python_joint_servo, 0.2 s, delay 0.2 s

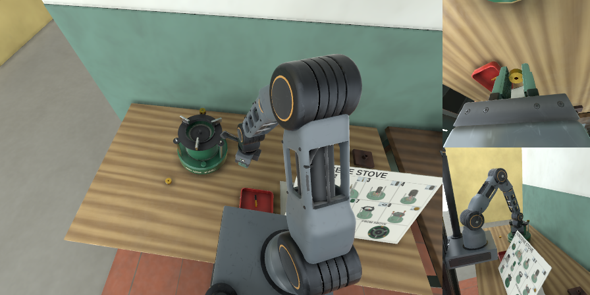R joints -24 35 125 0 21 -50, 388 144 118, 0 0 -100, 96 -27 0, 23. Torso joints 587. Base. Head 9 58. Camera 8 177 820, 52 8 -85, 16 -99 0
arm.servo_j([-0.415, 0.604, 2.177, -0.007, 0.367, -0.874])
arm.gripper.move(0.023)
torso.move(0.587)
base.move(0.000, 0.000, 0.000)
head.move(0.160, 1.019)

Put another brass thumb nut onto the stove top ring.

arm.servo_j([-0.458, 0.441, 2.143, -0.010, 0.569, -1.665])
arm.gripper.move(0.000)
